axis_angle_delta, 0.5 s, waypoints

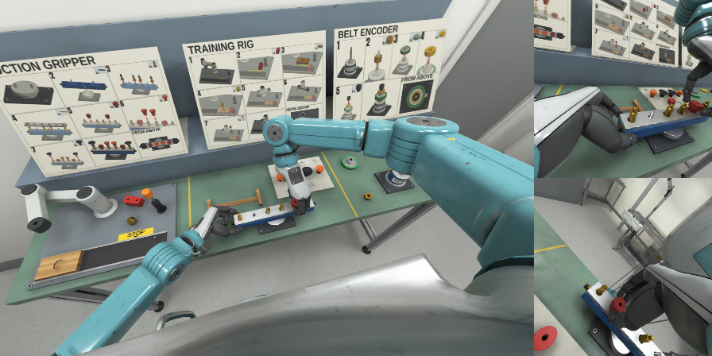R 370 -172 84, 0 0 -100, -99 -15 0, 30, tips 16 25 124, 21 69 126, 4 69 125. L 367 4 45, 0 -79 -62, -100 -1 1, 17, tips 15 -26 124, 14 -69 125, 6 -45 63. Base. Head -14 54. Camera 106 -18 615, 56 -14 -81, -25 -97 0

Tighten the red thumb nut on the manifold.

right position: -0.1 0.0 0.0; rotation: -0.19 0.15 0.97 1.7; gripper: 2.0; thumb: -0.1 0.5 0.0; index: 0.0 -0.6 0.0; middle: 0.0 -0.5 0.0
left position: 0.0 0.0 0.0; rotation: 0.50 0.23 -0.84 0.1; gripper: 0.1; thumb: 0.3 -3.5 -1.4; index: 0.7 3.6 -1.6; middle: 0.0 0.0 0.0
base: 0.0 0.0 0.0
